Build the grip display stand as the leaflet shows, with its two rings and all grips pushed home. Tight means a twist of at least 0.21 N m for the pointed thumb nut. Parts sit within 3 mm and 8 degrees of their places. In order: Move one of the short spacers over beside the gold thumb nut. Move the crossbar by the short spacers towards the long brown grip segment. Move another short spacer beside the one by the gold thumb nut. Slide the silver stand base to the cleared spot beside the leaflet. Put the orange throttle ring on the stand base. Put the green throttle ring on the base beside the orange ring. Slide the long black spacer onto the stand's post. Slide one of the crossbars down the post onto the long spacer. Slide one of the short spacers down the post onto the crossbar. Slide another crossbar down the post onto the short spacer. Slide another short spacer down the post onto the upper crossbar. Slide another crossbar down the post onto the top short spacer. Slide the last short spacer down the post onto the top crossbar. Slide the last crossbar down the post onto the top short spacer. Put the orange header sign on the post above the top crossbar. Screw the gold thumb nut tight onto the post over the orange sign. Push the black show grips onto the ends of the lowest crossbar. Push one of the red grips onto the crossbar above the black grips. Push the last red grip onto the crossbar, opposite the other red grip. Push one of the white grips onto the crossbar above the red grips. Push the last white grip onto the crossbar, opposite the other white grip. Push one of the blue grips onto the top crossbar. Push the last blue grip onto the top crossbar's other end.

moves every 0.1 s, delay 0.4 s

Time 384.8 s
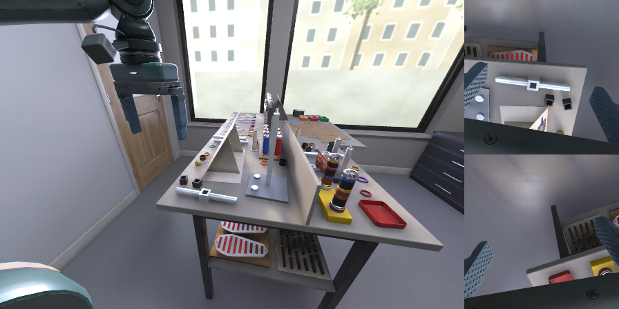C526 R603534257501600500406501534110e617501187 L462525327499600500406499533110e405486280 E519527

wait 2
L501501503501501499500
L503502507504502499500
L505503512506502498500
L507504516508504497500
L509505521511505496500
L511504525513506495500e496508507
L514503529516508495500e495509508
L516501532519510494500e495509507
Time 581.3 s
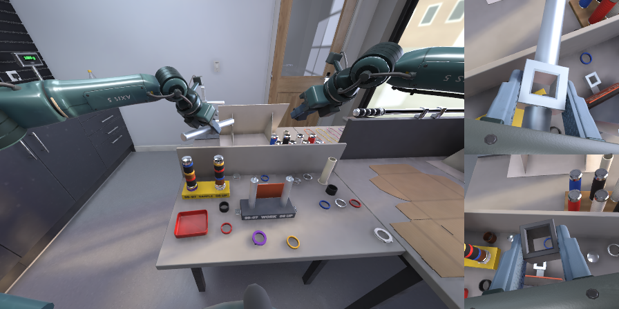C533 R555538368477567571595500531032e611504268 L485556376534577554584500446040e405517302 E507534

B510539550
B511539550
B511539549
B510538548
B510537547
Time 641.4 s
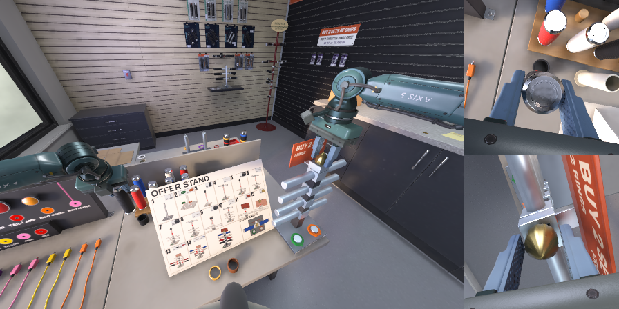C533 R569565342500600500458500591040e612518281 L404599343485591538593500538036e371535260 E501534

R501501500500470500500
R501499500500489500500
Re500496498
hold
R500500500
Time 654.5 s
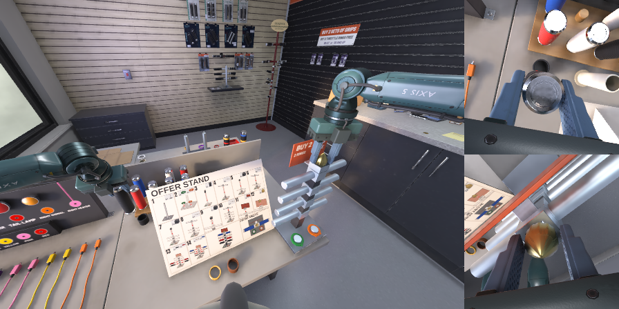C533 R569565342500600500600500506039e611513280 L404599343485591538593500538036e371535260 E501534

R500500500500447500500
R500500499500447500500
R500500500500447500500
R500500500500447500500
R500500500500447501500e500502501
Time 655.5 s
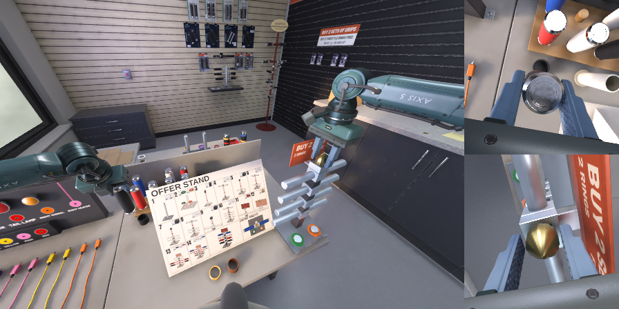C533 R569565342500600500452500588039e612518281 L404599343485591538593500538036e371535260 E501534

R500499500500489500500
hold
hold
R500500500500500500461
hold
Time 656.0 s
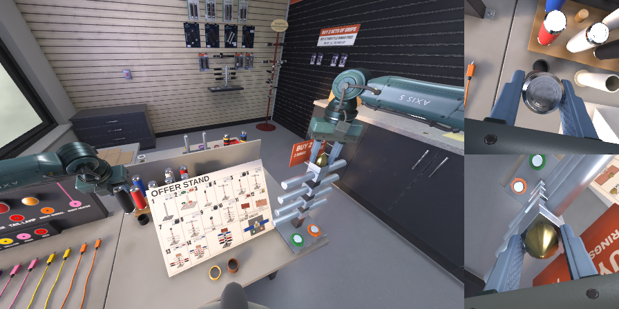C533 R569565342500600500402500520039e613520282 L404599343485591538593500538036e371535260 E501534

hold
hold
R500500500500504500500
R500500500500523500500
R500500500500542500500
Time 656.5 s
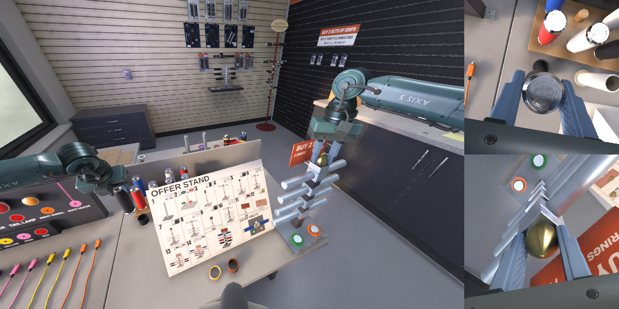C533 R569565342501600500402501519032e613520282 L404599343485591538593500538036e371535260 E501534

R500500500500551500500e499495499
R500500500500553500500
R500500500500553499500
R500500500500553499500
R500500500500553500500e499494499
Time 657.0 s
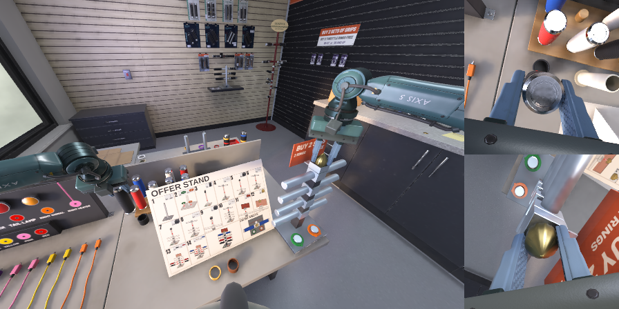C533 R569565342500600500413500550031e613520282 L404599343485591538593500538036e371535260 E501534

R501500500500553500500
R501500500500553500500
R501500500500553500500
R501500500500553500500e498493499
R500500500500553499500
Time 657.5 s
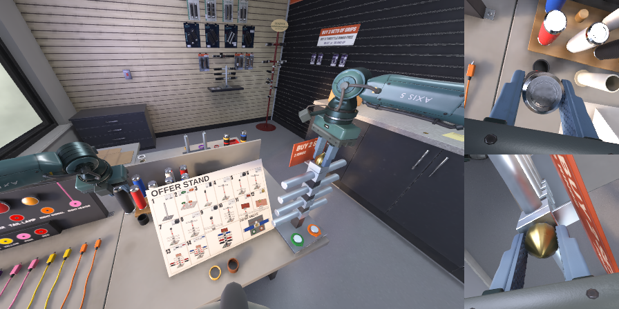C533 R569565342500600500495500600031e612517281 L404599343485591538593500538036e371535260 E501534

R500500500499554499500
R500500500500553500500
R501500500500553500500e499494498
R501500499500553500500
R500500499500553499500
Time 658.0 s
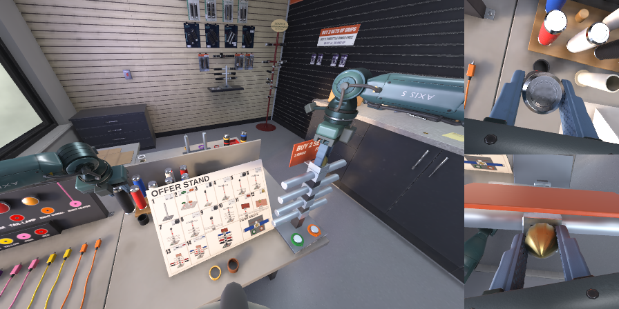C533 R569565342500600500581500558031e612514281 L404599343485591538593500538036e371535260 E501534

R500500500500553499500
R500500500500553499500e496492499
R500500500500553499500
R500500500499553500500
R500499500499553500500
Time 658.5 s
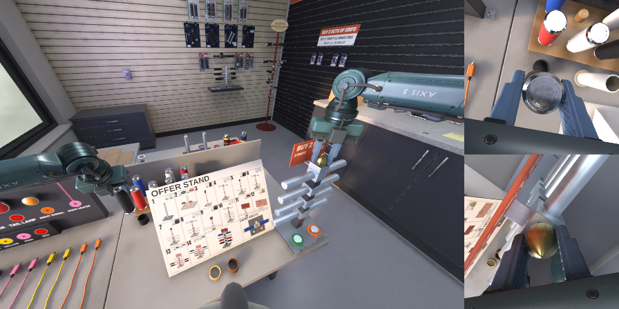C533 R569565342500600500593500462031e611512280 L404599343485591538593500538036e371535260 E501534

R500499500499553499500e496490498
R500499500499553499500
R500499500500554500500
R500499500500550500500
R500499500500531500500
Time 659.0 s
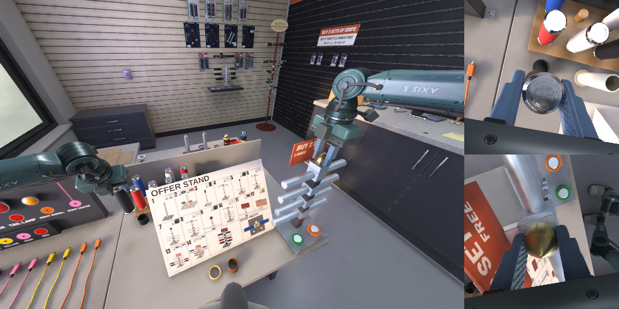C533 R569565342500600500518500402031e610508279 L404599343485591538593500538036e371535260 E501534

hold
hold
R500499500500500500500
R500499500500500500510
R500499500500500500508
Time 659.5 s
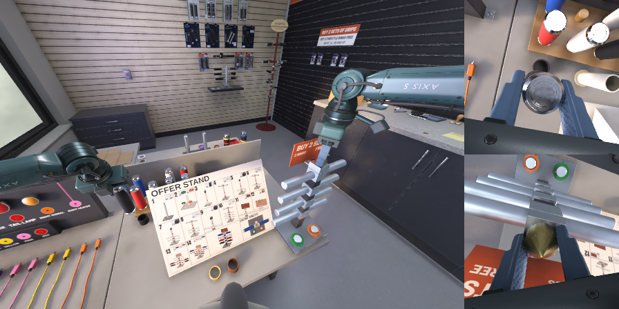C533 R569565342500600500437500423031e608505279 L404599343485591538593500538036e371535260 E501534

hold
R500500499
R500500499500497500500
R500500499500479500500
R500501500500459500500e501504501
